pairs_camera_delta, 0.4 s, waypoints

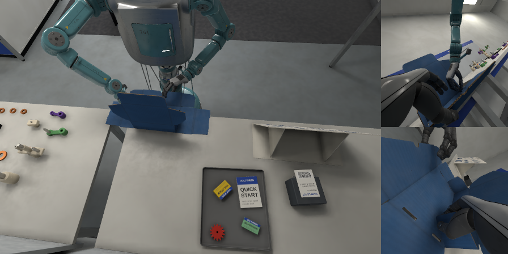R -275 -42 1098, -3 71 70, 95 23 -19, 0, tips 19 46 121, 21 59 125, 5 55 123. L -129 -182 1128, -51 78 37, 44 -14 89, 50, tips 15 -12 124, 21 -78 125, 4 -77 125. Base. Camera 1791, -5 -44 -90

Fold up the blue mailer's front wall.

R: position x=-5 y=+7 z=+16 rotation rx=+0.9 ry=-0.9 rz=+0.6 grip=+1 thumb thumb_x=-2 thumb_y=+13 thumb_z=-6 index index_x=-1 index_y=-17 index_z=-7 middle middle_x=+0 middle_y=-3 middle_z=-1 | L: position x=-7 y=+28 z=-54 rotation rx=+12.8 ry=-2.7 rz=-6.3 grip=-13 thumb thumb_x=+0 thumb_y=-7 thumb_z=+0 | base forward=+0 left=+0 turn_left=+0.0
